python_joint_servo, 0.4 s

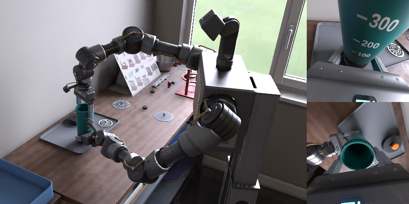R joints 102 9 -118 61 -72 23 -84, 644 -168 176, 0 0 -100, 73 -68 0, 88. L joints 39 -4 -58 62 -8 -22 -148, 646 -167 32, 63 -66 -41, -72 -69 0, 75. Torso joints 819. Base. Camera 251 1254 1034, 4 -88 -48, -99 -8 7
right.servo_j([1.781, 0.159, -2.063, 1.072, -1.259, 0.402, -1.467])
right.gripper.move(0.088)
left.servo_j([0.672, -0.077, -1.006, 1.075, -0.133, -0.382, -2.581])
left.gripper.move(0.075)
torso.move(0.819)
base.move(0.000, 0.000, 0.000)

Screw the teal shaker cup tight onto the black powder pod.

right.servo_j([1.766, 0.152, -2.044, 1.049, -1.278, 0.392, -0.511])
right.gripper.move(0.080)
left.servo_j([0.676, -0.079, -1.004, 1.071, -0.142, -0.391, -2.576])
left.gripper.move(0.067)
